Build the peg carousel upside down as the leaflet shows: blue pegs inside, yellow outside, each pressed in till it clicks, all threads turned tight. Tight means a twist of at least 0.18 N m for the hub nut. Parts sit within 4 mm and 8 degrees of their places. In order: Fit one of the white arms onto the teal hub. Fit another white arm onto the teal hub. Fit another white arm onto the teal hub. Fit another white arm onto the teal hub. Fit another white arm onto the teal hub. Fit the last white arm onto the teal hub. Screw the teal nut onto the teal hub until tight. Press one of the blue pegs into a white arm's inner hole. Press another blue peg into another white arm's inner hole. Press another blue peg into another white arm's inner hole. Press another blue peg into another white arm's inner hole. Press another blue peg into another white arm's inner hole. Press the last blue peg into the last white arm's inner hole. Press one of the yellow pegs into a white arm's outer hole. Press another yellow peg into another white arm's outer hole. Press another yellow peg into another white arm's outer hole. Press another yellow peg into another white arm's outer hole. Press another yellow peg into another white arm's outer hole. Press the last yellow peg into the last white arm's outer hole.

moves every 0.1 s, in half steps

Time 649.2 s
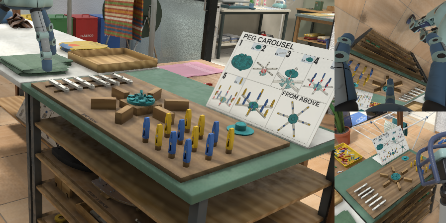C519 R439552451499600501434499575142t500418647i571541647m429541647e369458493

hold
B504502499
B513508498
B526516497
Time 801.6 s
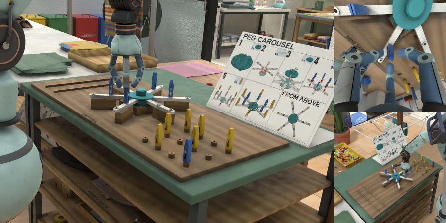C519 R480590554506600498591494459031t500477646i521512646m479512646e442466505

R527442449500486502500
R546466421498474502500
R559494400498464502500
R563508392498456502500
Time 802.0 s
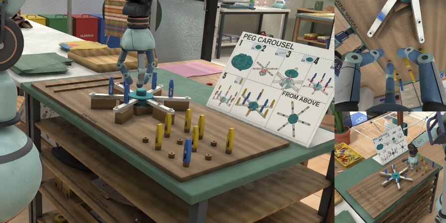C519 R490584536504600500598496479031t500477646i521512646m479512646e440462494

R563508392496452502500
R563510392496448502500
R561510392496448502500
R563510392496448502500
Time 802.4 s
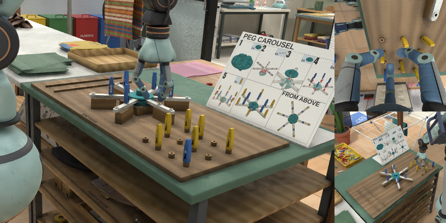C519 R504586512502600500598498518031t500477646i521512646m479512646e444462488

R563508390496446502500
R563508392496450502500
R563510392498454502500
R559516398498458500500
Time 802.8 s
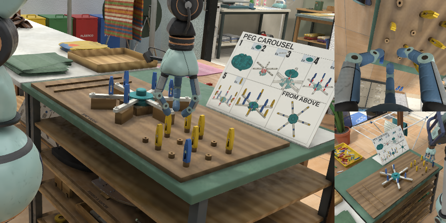C519 R517588489500600501586499552031t500477646i521512646m479512646e452464482

R552522409498466500500
R534532441498478500500
R517540472498490500500
R506528492
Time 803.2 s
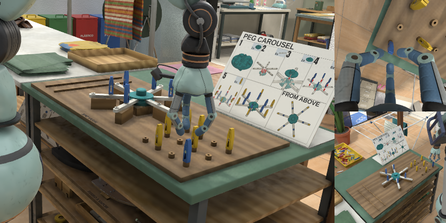C519 R523595478499600501578500563031t500477646i521512646m479512646e462468479

hold
hold
hold
R500522502
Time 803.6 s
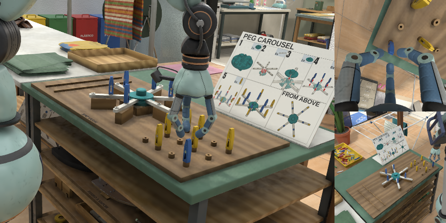C519 R523595478500600500578500563031t500477646i521512646m479512646e462469479

R500544500500498500500t500503500i497498500m503498500
R500550500
R500542500t500504500i497498500m504498500
R500526500t500504500i496498500m504498500
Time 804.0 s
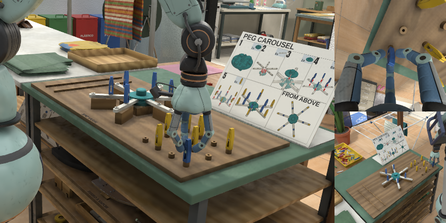C519 R523605478500600500577500564024t500481646i518510646m482510646e468473479

R500508500t500504500
Rt500504500i496498500m504498500
Rt500504500i496498500m504498500
Rt500504500i496498500m504498500
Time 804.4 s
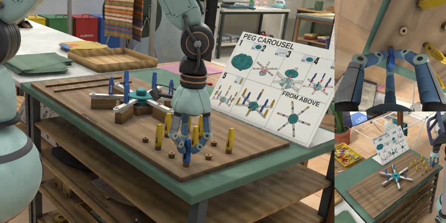C519 R523605478500600500577500564015t500486646i514508647m486508647e469474479

Rt500504500i501500500m500501500
Rt500504501m499501500
Rt500504501
Rt500500499i498499499m502499499
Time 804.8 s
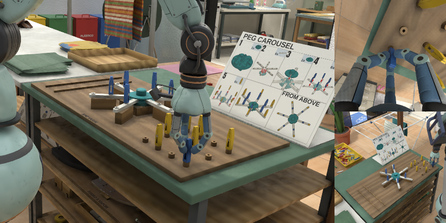C519 R523605478500600500577500564014t500491647i515508647m485509647e469474479

Rt500504497i492496497m508495497
Rt500507495i487493494m513493494
Rt500509496i486492493m514492493
Rm513494493
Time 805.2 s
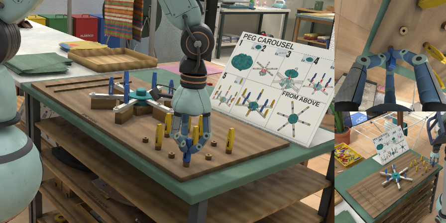C519 R523605478500600500577500564009t500492646i513506646m487506646e469474479

hold
Ri487494494
R500496500
R500478500
R500456500
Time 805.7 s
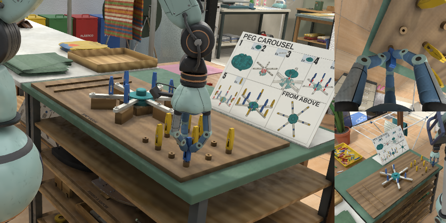C519 R523603478500600500577500564009t500492646i513506646m487506646e468473479

R498428504
R496410514
R487426552
R478452591
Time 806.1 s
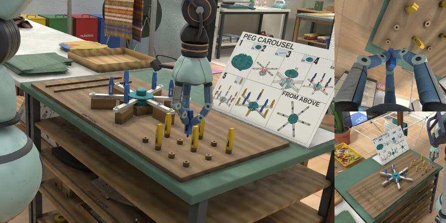C519 R522587483501600500577499564009t500492646i513506646m487506646e456466480

R473478613
R473494621
R471502623
R471502621
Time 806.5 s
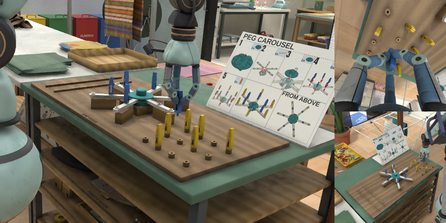C519 R516584508500600499577500564009t500492646i513506646m487506646e452465488

R469500625
R469500625
R471502625
R473502621
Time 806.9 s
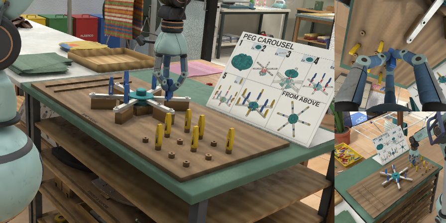C519 R509584535500600499577501564009t500492646i513506646m487506646e452468497

R473506615
R475512601i486495493m513495494
R484524568
R493532532
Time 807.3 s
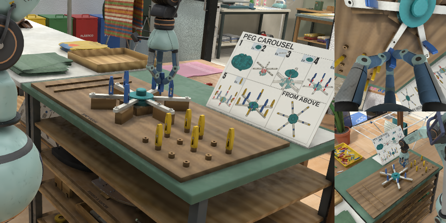C519 R505587556500600499577501564009t500492646i513507646m487507646e453473507

R498524512
hold
R500502500502500500500
hold
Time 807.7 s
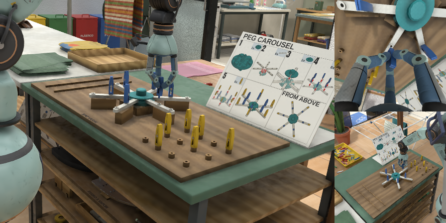C519 R504590557500600500577500564009t500492646i513507646m487507647e454474509

R500502498502498500500m514495493
R496508498506496496500
R494516500510496490500
R496516500508498492500
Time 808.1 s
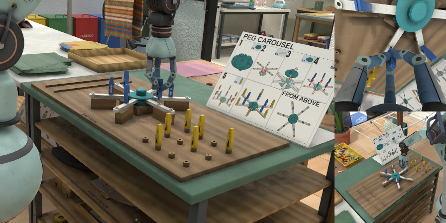C519 R504592557503600504576495565009t500492646i513507646m487507646e454473508

R500512500
R502508500
R502506500
R502506498
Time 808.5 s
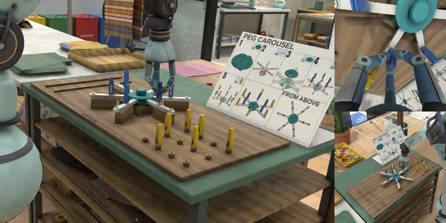C519 R504594557505600505575493565009t500492646i513507646m487507646e454473508

R502506498
R502506500
R500506500
hold
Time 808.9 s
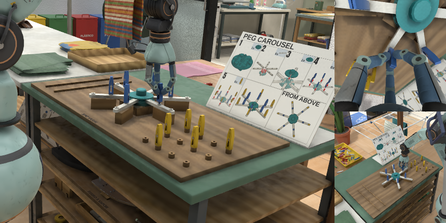C519 R504595557505600506576493565009t500492645i513507646m487507646e454474508

hold
hold
R500506500t500511494i481491488m520492489
R500512500502500502500t500512493i479489487m522491487
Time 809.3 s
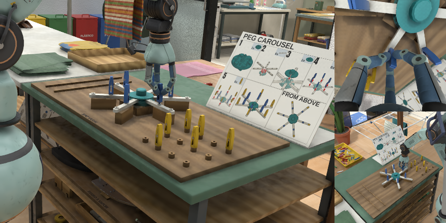C519 R504595557505600506575493565008t500493645i512507646m487507646e454474508

R500514500
R500516498
R500518500i478490486
R500518500
